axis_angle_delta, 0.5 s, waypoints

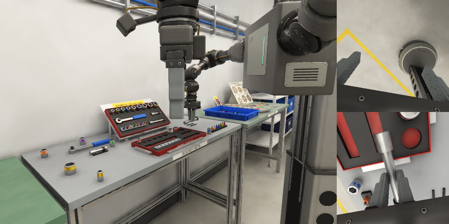R 366 -455 968, -1 -2 -100, 80 -60 0, 15. L 411 469 1202, 0 0 -100, 0 -100 0, 110. Base. Camera 396 821 1255, 9 -98 -18, -100 -9 -2

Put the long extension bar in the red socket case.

right position: 0.4 12.1 -1.0; rotation: -0.68 0.73 0.05 0.5; gripper: 0.7
left position: 0.1 0.0 0.0; rotation: -0.73 0.68 -0.06 0.1
base: 0.0 0.0 0.0
